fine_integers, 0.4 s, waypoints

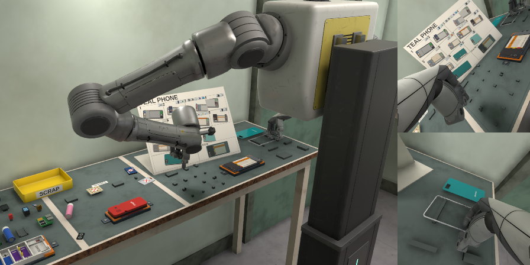R 477 -461 13, -20 26 -95, 96 -15 -24, 5, tips 17 35 123, 19 67 124, 7 47 80, -11 43 71. L 411 144 97, 0 0 -100, -89 45 0, 0, tips 23 -48 87, 19 -52 135, 6 -47 80, -11 -43 72. Base. Camera -518 901 697, 69 -62 -37, -66 -75 2
47708,-46111,1261,-21629,-17965,-169,546,1709,3514,12262,1852,6694,12428,673,4667,8014,-1069,4318,7148,41096,14426,9741,16401,-26744,-14,0,2255,-4793,8658,1853,-5181,13455,631,-4656,8049,-1068,-4325,7165,0,0,0

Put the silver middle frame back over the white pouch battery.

47678,-46042,7632,-22566,-21824,-34,559,1735,3516,12264,1847,6683,12420,628,4694,7960,-1066,4322,7080,41086,14408,9745,16398,-26740,-16,0,2285,-4839,8744,1842,-5244,13457,629,-4657,8040,-1076,-4356,7179,5,-1,-2
